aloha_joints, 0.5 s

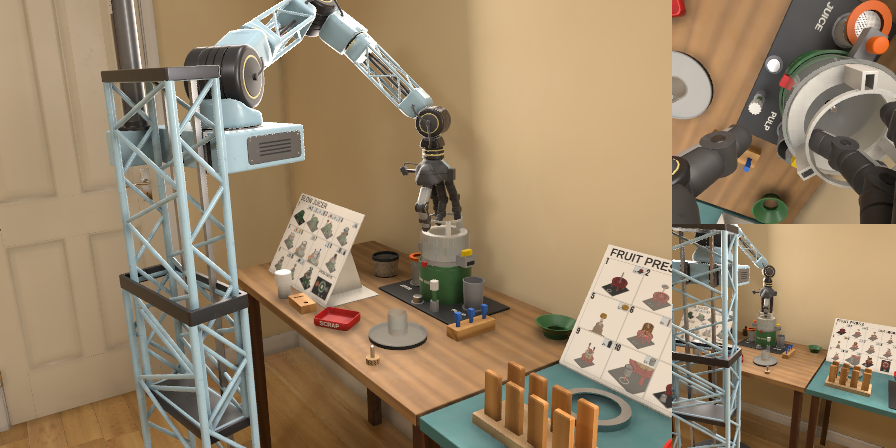R joints -30 67 -49 111 78 46 -79, 652 -86 261, 0 0 -100, 98 20 0, 49, tips 0 -41 176, 30 92 178, 0 31 179, -30 92 177. Torso joints 845. Camera -668 -1169 707, 64 73 -25, 74 -67 -5
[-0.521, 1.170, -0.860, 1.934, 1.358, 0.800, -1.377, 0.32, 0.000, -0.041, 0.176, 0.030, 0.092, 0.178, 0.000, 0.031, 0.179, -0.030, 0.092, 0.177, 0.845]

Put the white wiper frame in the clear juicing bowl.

[-0.522, 1.198, -0.855, 1.923, 1.377, 0.795, -1.379, 0.22, 0.000, -0.041, 0.176, 0.030, 0.101, 0.173, 0.000, 0.017, 0.175, -0.030, 0.099, 0.174, 0.846]
